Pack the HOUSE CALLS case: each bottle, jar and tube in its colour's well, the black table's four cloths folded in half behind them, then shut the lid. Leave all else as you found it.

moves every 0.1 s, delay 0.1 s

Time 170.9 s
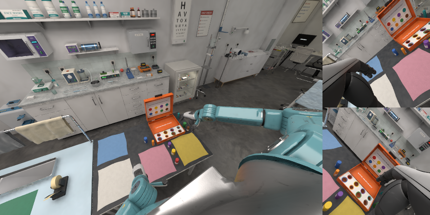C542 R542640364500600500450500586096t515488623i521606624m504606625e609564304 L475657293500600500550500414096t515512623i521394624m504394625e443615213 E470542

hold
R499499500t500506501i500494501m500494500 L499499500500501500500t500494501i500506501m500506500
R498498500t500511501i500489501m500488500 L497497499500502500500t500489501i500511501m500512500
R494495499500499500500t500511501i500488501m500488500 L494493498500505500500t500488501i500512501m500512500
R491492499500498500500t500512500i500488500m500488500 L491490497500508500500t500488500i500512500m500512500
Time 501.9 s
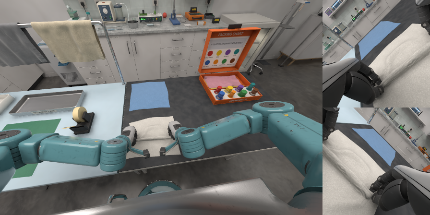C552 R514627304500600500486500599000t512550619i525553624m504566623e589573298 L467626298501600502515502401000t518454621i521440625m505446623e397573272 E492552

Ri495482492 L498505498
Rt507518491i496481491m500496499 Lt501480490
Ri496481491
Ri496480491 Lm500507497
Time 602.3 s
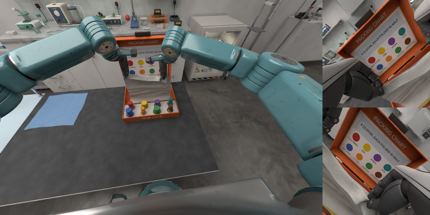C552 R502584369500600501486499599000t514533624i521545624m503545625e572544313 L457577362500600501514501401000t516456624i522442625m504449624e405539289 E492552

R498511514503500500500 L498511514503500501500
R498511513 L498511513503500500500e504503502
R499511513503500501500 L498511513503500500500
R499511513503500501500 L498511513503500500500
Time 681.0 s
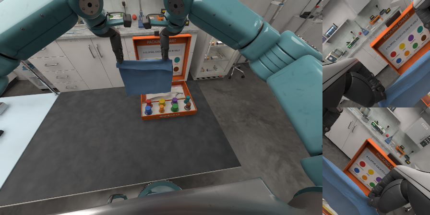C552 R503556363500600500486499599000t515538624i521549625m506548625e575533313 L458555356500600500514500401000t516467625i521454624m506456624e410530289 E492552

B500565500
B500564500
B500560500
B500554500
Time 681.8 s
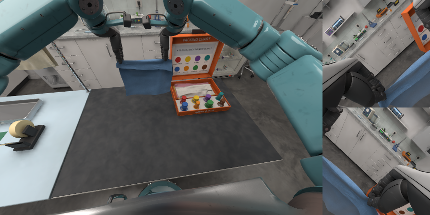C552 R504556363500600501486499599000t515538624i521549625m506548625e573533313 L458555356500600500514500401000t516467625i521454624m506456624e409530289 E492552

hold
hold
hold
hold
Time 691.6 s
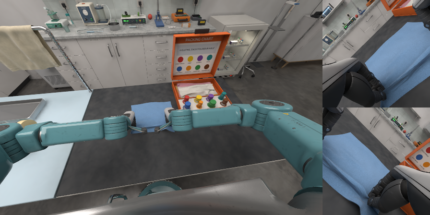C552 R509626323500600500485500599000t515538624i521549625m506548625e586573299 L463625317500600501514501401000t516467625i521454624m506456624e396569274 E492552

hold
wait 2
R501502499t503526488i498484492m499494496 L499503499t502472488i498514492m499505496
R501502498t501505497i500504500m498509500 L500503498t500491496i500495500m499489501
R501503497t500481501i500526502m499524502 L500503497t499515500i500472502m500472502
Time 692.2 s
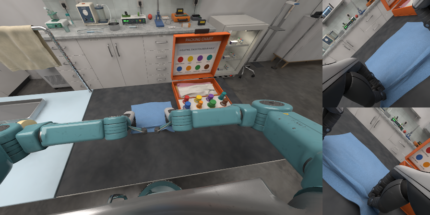C552 R509626323500600500485500599000t515538624i521549625m506548625e586573299 L463625317500600501514501401000t516466624i521454624m506456624e396570274 E492552

R500502497t500471501i500531501m498532501 L500502496t499526501i500467501m499461503
R500501497t500470501i499530499 L500501496t499528501i499471500m499471500
R500501498t500484499i499526497m499519499 L501500497t500514500i500485499m499486499
R500501497i499518496m499512498 L501500497
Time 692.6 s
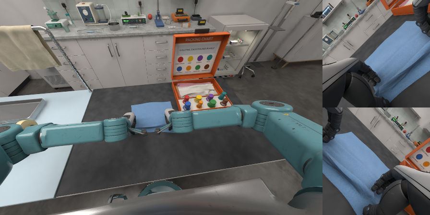C552 R510626321501600500485500599046t516515625i521575626m504577626e587574299 L463626316499600501514501401051t515486625i521422626m505420626e396570273 E492552

R500500497i500507499m499509499 L501500497t500499500i500499500
R500500496t499500500i501496501 L500501497t500499500
R501500497i501492502m500498501 L500501497
R501501497t500506500i500495501m501499501 L500501497
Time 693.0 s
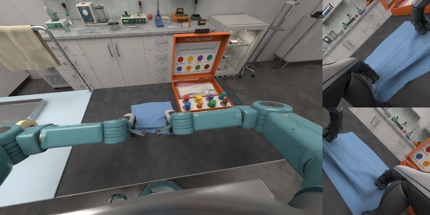C552 R510626320501600500485500599065t515509624i521590624m503589624e587574298 L464626314500600501514501401058t515490625i521416625m504417625e396571273 E492552

R500502497t501510500i500495501m501498501 L501502497
R500503496t501514499i500494500m501497500 L501503497
R500504496t500511499 L501504496
R500504496t500507500i500497500m500495500 L501504496
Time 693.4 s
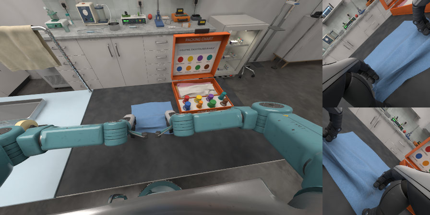C552 R510626319501600500485500599055t515515624i521582625m504589625e587574298 L464626313499600501514501401059t515490624i521417625m504415625e396571273 E492552

R501504496t500504500m500495500 L500504495m500503500
R501503496t500501500i500500501 L501504495
R501504495 L501504494
R501504495 L501504494t500504500m500505500
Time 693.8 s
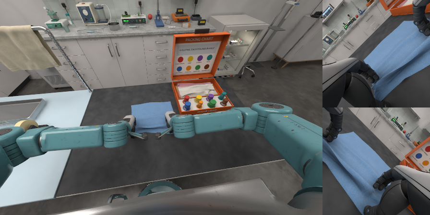C552 R510626318500600500485500599048t515520624i521580625m504587625e587575298 L464626312499600501514501401057t515487624i521417625m504414625e396572272 E492552

R501503495t500498501 L500504494t500505500
R501503495t500497501i500499500 L500504494t500506500m500506500
R501504494 L501504494t500507500
hold
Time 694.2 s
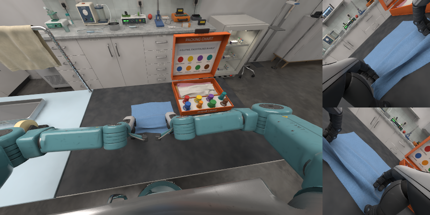C552 R510626317500600501486499599046t515522624i521583626m504584625e587575297 L464626311500600501514501401056t515487624i521417625m504415625e396572272 E492552

Lt500506500m500505499
R500503496 L500504496
hold
Lt500506500m500503500
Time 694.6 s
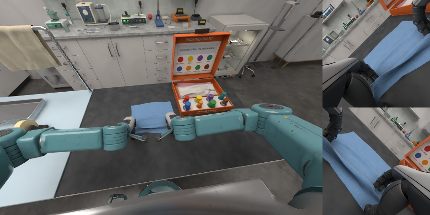C552 R510626316500600501486499599045t515523624i521583626m504584625e587575297 L464626310499600501514501401056t515489624i521417625m504418625e396572272 E492552

Lm500501500
Lt500507500m500500501
Rt501502500i500493499m500497500 L500503498t500495501i500505500m500506501
R500501498t501512497i500486498m500493499 L500502498499500500500t500488500i500511500m500511500
R500498499498500500500t502523493i499479496m500489498 L500499499498500500500t500488500i500512500m500509500
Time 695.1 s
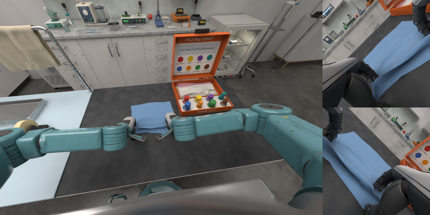C552 R510626316500600500486500599042t515524624i521580625m504583625e587576297 L464626310500600501514501401055t515489625i521419626m504420626e396572272 E492552

R500494501497500500500t503526491i499480496m500488498 L500495500497500500500t500489500i500512500m500499500
R500490502497500500500t502519494i499485497m500489499 L500490501496500499500t500490500i500513500m500494500
R500487503496500499500t501511497i500490498m500491499 L500487502495500499500t500490500i500511500
R500486501495500499500t497482508i501507503m500501502 L500486502494500499500i500506500
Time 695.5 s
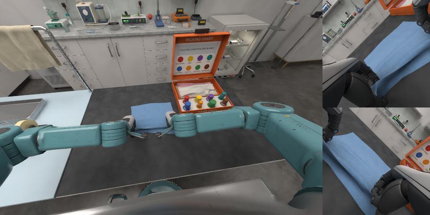C552 R510623316501600496486504599000t518549616i520559622m504569623e587574298 L464623310500600497514497401031t515474625i521435626m504421626e396571272 E492552

R499486499493500499500t498479507i501509503m500499502 L501486502493500499500t500495500i500503500
R500489497492500499500t498481506m500494502 L502489500492500499500t500500499m500501500
R501494493492500499500t500505499i500497500m500498500 L503494498492500499500t501489497i500509497m500506499
R501498493494500499500t500502501i500498500m500499500 L503499497494500499500t500498500i500501500m500504500
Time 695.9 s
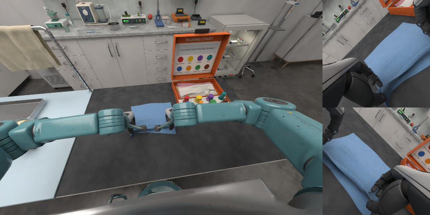C552 R510618315502599486486514598020t515531624i521567625m504564625e587571300 L465618310502599486514486402024t515469624i521440626m504420626e396568275 E492552

R500500496i500497500m500497500 Lm500508500
Ri500497501 Lm500511500
R500500500m500496500 L500500500m500512500
R500501500t500503499i500499500m500499500 L500501500t500497499i500503499m500503500
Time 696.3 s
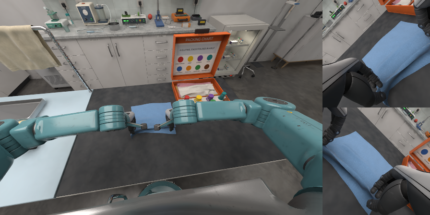C552 R511618313503598482486518597013t515534624i521563625m504561625e586571300 L466618309502598482514482403015t515466624i521441626m504432625e396567275 E492552

R500502500t500499500i500499500m500499500 L500502500t501486496i500511497m500501499
Rt500499500i500499500 L500503499t500501500i500499500m500505500
R500502499 L500503499
R500503499
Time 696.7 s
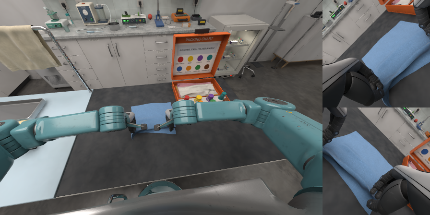C552 R511618313503598483486518597012t515533624i521561626m504560625e586571300 L466619309502598482514482403006t516461623i521444625m504437625e396568275 E492552

R500503499 L500502500
L500502500
hold
hold
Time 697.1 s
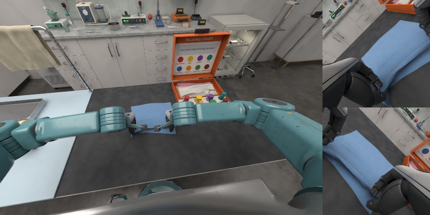C552 R511619312503598482486518597012t515533624i521561626m504560625e586572300 L466620309502598482514482403012t515467624i521440626m504440625e396568275 E492552

L500499499
R501500499 L500498498
R501500498499500500500 L499496497499500500500
R501501497498500500500 L499495495
R500502496498500500500 L498496491498500499500
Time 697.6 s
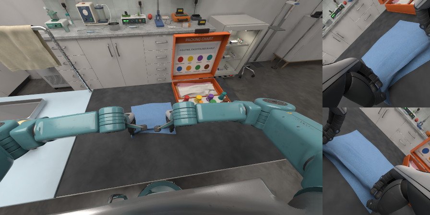C552 R511619312503598482486519597012t515533624i521561626m504560625e587572300 L465619308502598482514482403012t515467624i521440626m504440625e396568275 E492552

R500503495497500500500 L498499488497500499500
R500504496 L498503489497500500500
R501505497498500499500 L499506491498500500500
R501507498 L499511494
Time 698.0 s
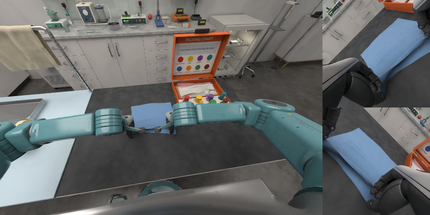C552 R511621310503598478486522597012t515533624i521561626m504560625e587573299 L465619303503598478514478403012t515467624i521440626m504440625e395568274 E492552

R500508499 L499514497
R500508500 L499513499
R500507500 L500510500
R500505500 L500506500
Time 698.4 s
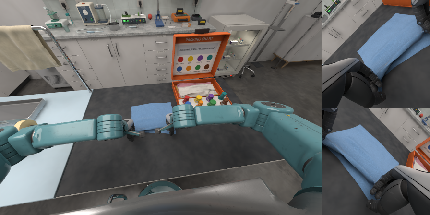C552 R511624310504597478486523596012t515533624i521561626m504560625e587574298 L464624302503597478514478403012t515467624i521440626m504440625e394571272 E492552

R500503500 L500504500
hold
R500501500 Lm500499500
hold
hold
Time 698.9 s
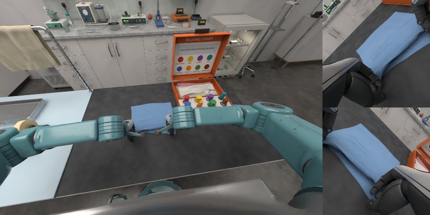C552 R511625310504597478486523596012t515533624i521560626m504560625e587575298 L464625302503598478514478403012t515467624i521440626m504440625e395571271 E492552

hold
L500501500
R500501500
R500502499 L500502499
R500503499
R500503499
Lm500498501
hold
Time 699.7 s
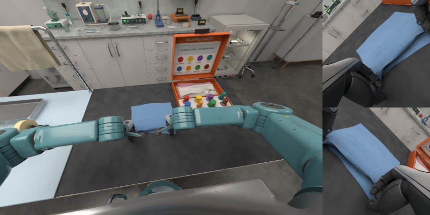C552 R511625310503598478486522597012t515533624i521560625m504560626e587575298 L464625302503598478514478403012t515467624i521440626m504439625e394572271 E492552

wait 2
Rm500501501
hold
R501502498 L500502499i501500499
R501502497 L500502498
R501502495 L500501496499500500500m500499500
R501502494 L500501494
R502502491 L500501492i499500501
R502502490m500500499 L500501491
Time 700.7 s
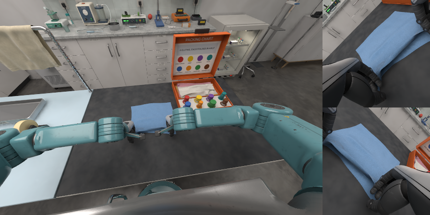C552 R511625309503598478486522597013t515533624i521562626m504561626e587575298 L464626300503597478514478404012t515467624i522440625m504439625e394572271 E492552

R502501489 L501500490m500501500
R502501490i500498499 L501501490
R502501490 L501501490
R502501491i500498499 L500500491
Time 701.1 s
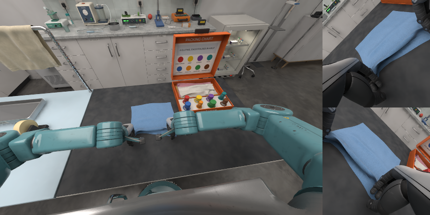C552 R512625305503597478486522596013t515533624i521561626m504561625e587576297 L465625297503597478514478404012t515467624i521440626m504439625e394573270 E492552

R502500491i500499500 L500500490
R501500491 L501500491
R501501491i500500501 L501501491
R501502491i500501500 L501502491
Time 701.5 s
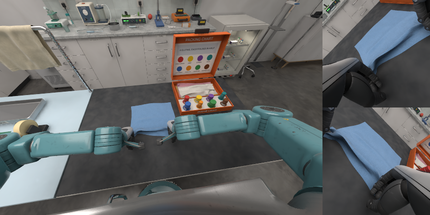C552 R513625301503597478486523596012t515533624i521560625m504561625e588577296 L465625293503597478514477404012t515467624i521440626m504439625e394574269 E492552

R502502492 L500502492
R502503493 L500502493
Ri500499500 L500502494i501501499
R501502496
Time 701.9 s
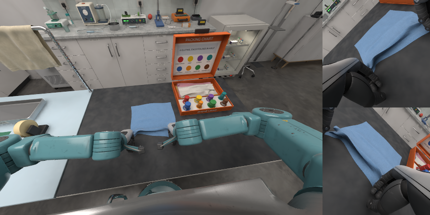C552 R513626298503598478486522597013t515533624i521562625m504561625e588578295 L465625290504598478514478403013t515467624i521439626m504439625e394575268 E492552

hold
hold
Ri500497499
Li499501500
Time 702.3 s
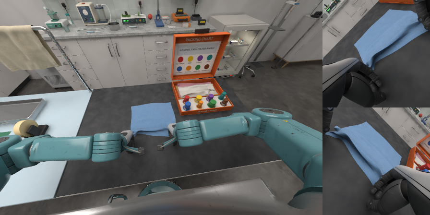C552 R513625298503598478486522597013t515533624i521562626m504561625e588578295 L465626289503597478514478404012t515467624i522440625m504439625e394575268 E492552

R500502499t500496500i500501499m500504500 Lt500504500i499496500m500496500
R500500500t500490500i500509500m500509500 L500499500t500510500i499489500m500490500
R500497500500500500500t500487500i500516500m500513500 L500496501500500501500t500513500i500483500m500487500
R500493502501500501500i500517501m500511501 L500492503502499501500i500483500m500489500
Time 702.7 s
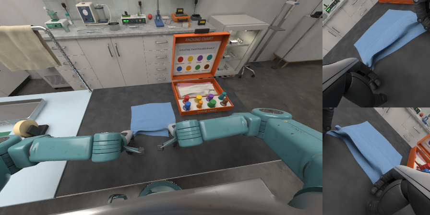C552 R513626297503597478486523596023t515527624i521565625m504566625e588578295 L465625289503597478514477404025t515473624i521434625m504433625e394575268 E492552

R500490504502500501500i500510500m500506500 L501489505503499500500i500493500m500495500
R499488507504500500500i500501500 L502486508504500500500i500501500
R498487509505500500500i500497500 L503486512505500501500i500504501
R498489511506499501500 L504487516505500501500
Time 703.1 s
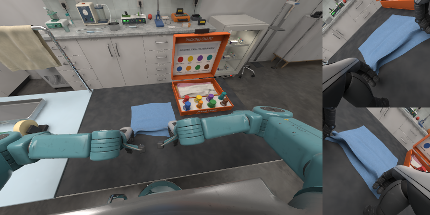C552 R513621300503598482486518597041t515520624i521577625m504575625e588577296 L466620292503598482515482403041t515480624i521424625m504426625e395574269 E492552

R498492513506500501500 L504490519505500501500
R498496514505500501500 L503494520505500501500
R498499515505500501500 L502498520505500501500
R498500515504500501500 L502500521505500501500e503495506
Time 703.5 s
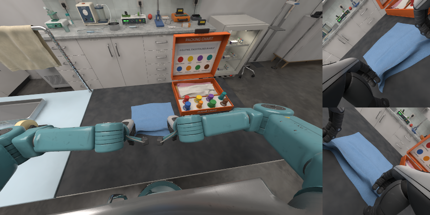C552 R512618305501599490485510598040t515519624i521575625m504575625e588575297 L467617300501599490515490402040t515481624i521426626m504426625e397572273 E492552

R498500514504500501500 L502501522505500501500
R498500514504500500500 L502500521504500500500
R498503512504500500500 L501502518504500500500
R498509509e501499500 L500509513
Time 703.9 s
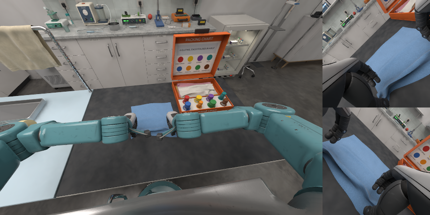C552 R511618312501600495485505599040t515519624i521575625m504575625e588575297 L468617309500600496515496401040t515481624i521426626m504426625e399571275 E492552

R499514505e502502498 L500515509502500500500
R500513502e502504497 L500516504
R500511500e501504497 L500513501
R500508500e501503498 L500509500
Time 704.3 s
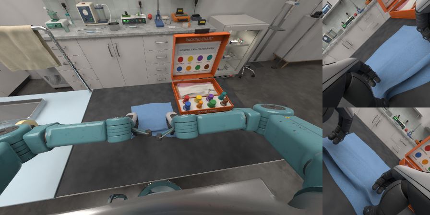C552 R511624314501600497485503599040t515519624i521575625m504575625e588575297 L468623312500600498515498401040t515481624i521426626m504426625e399572274 E492552

R500505500e501502499 L500506500
Re501501500
hold
hold
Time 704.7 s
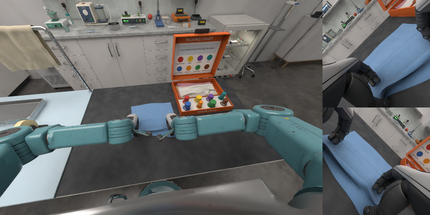C552 R511625314501600497485503599040t515519624i521575625m504575625e588576296 L468625312500600498515498401040t515481624i521426626m504426625e399573274 E492552

Lt500497500i500504500m500503500
R500500500501500500500 L500500501t500495500i500506500m500505500
R500500501 L499500503i500506500
R500500501501500501500 L499500505500501500500t500496500i500505500m500505500
R500500502502500501500 L499500505501501500500t500496500m500504500
L500500505t500498500i500503499m500501500
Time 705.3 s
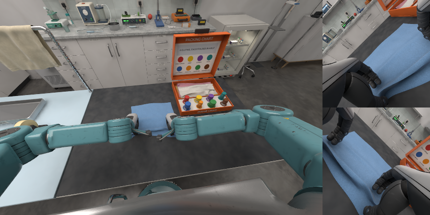C552 R511625314500600498485502599040t515519624i521575625m504575625e588576296 L467625314500600498515498401029t515476624i521432626m504431625e399573274 E492552

R500500501 L500500503t500491498i500508498m500503499
L500500502t500499500i500502500m500501500
Lt500495499i500503500m500502500
Lt500503501i500495501m500499501
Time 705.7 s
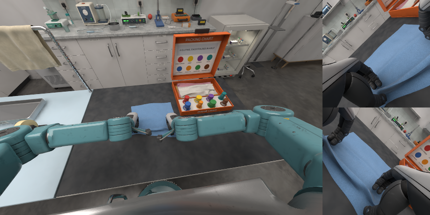C552 R511625315500600499485500599040t515519624i521575625m504575625e588576296 L467625315500600499514499401019t515470623i521438625m504434625e399573274 E492552

hold
hold
R500501500 L500502500
R500504500 L500505500
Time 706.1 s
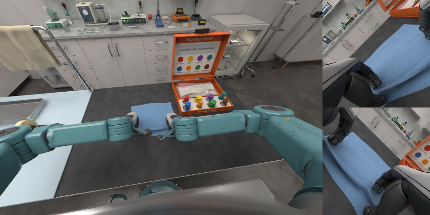C552 R511625315500600499485500599040t515519624i521575625m504575625e588576296 L467625315500600499514499401024t515472624i521434626m504433626e399573274 E492552

R500505500 L500506500
R500505500 L500505500
R500505500 L500505500
hold
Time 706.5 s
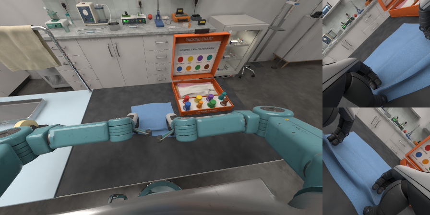C552 R511626315500600500485500599040t515519624i521575625m504575625e588577296 L467626316500600500514500401024t515473624i521434625m504434625e399574274 E492552

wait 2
Rt501505500i500497500m500499500 Li501499500
Rt501508499i500496500m500498500 Lt500499500
hold
Rt501507499
Rt501504499
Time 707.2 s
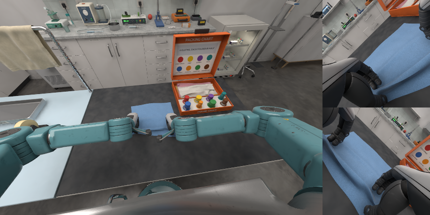C552 R511626315499600500485500599037t515521624i521573625m504573625e588577296 L467626316500600500514500401024t515473624i521434625m504434625e399574274 E492552

Rt501503500i500498500 Li500492500m500492500
Rt500502500 Li499486501m500489501
Rt500501500i500499500 Li499484502m500484504
Li499484501m500484503
Rm500500501 Li500484501m500484503
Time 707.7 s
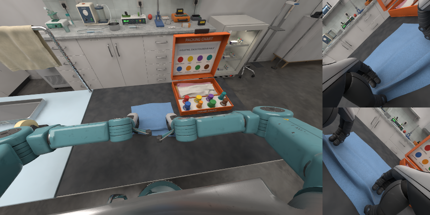C552 R511626315499600500485500599037t515522624i521574625m504573625e588577296 L468626315500600499514499401029t515472624i521428625m504428625e399574274 E492552

Rt500500501 Li500484500m500484502
Li501487500m500484502
Li501488500m500484502
Li500491500m500484502
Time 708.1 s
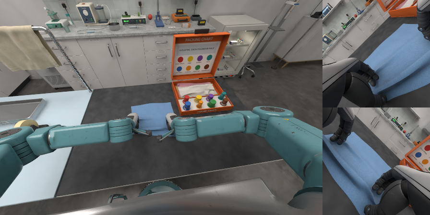C552 R511626315499600500485500599036t515522624i521573625m504573625e588577296 L468626315500600500514500401039t515472624i520412626m504424626e399574274 E492552

Rt501500500i500498500m500499500 Li500493499
Li500492499
Li500492498m500484501
Li500492498
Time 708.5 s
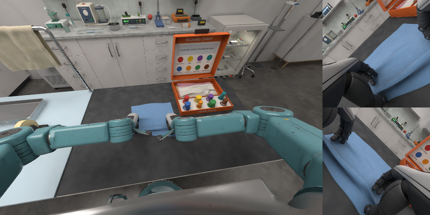C552 R511626315499600500485500599036t515522624i521573626m504573625e588577296 L468626315500600500514500401045t515472624i521403626m504422626e399574274 E492552

Ri500508500m500506500 Li501491497m500484501
Ri500516500m500513501 Li501494499m500484501
Ri500514501m500516502 Lm500484501
Rm500516502 Li500497499m500484500
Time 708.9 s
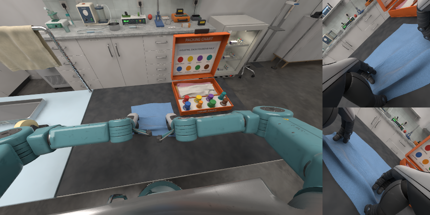C552 R511626315499600500485500599039t515523624i521578626m504576625e588577296 L468626315500600500514500401053t514473624i521394624m504416625e399574274 E492552

Ri500507500m500516501 Lm500484500
Ri500507500m500516501 Lm500484500
Ri500507500m500516500 Lm500485499
Ri500505500m500516500
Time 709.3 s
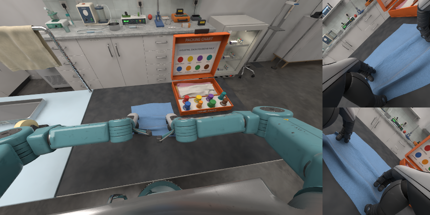C552 R511626315499600500485500599048t515523624i521588626m504585625e588577296 L468626315500600500514500401059t514473624i522391623m504407625e399574274 E492552

Ri500504500m500516499 Lm500488499
Ri500504500m500513500 Lm500492500
Ri500504500m500510500
Ri500505500m500506500
